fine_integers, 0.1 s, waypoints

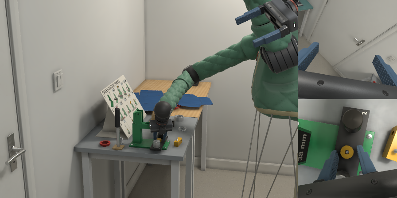R 630 -31 44, 17 -42 -89, -92 -38 0, 38. L 219 763 703, 88 24 -40, 41 -82 41, 110. Base. Camera 235 1937 842, 21 -94 -28, -98 -22 -1
62989,-3121,4411,23457,-15701,5624,3799,21926,76301,70320,23794,9102,16555,11000,0,0,0

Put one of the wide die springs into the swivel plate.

63067,-3245,6925,23585,-15570,5673,3799,21887,76292,70317,23789,9093,16577,11000,0,10,8
